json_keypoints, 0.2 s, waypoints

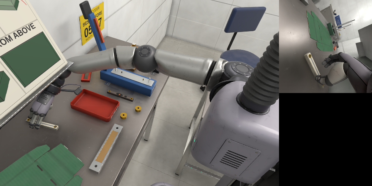R 634 81 28, 30 23 -93, -23 96 16, 33, tips 13 16 105, 20 62 105, 5 62 105, -9 34 55. Base. Camera 187 395 645, 21 -69 -69, -92 -38 10
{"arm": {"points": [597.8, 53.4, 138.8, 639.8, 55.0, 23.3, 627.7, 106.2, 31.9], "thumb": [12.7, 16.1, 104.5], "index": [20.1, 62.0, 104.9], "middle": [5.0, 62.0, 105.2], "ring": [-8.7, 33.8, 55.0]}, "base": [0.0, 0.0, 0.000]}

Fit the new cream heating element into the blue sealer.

{"arm": {"points": [597.4, 47.9, 128.8, 638.5, 53.7, 14.0, 628.3, 96.6, 21.2], "thumb": [12.7, 21.1, 104.5], "index": [20.0, 58.8, 104.9], "middle": [5.0, 57.0, 105.2], "ring": [-8.7, 33.8, 55.1]}, "base": [0.1, -0.1, 0.000]}
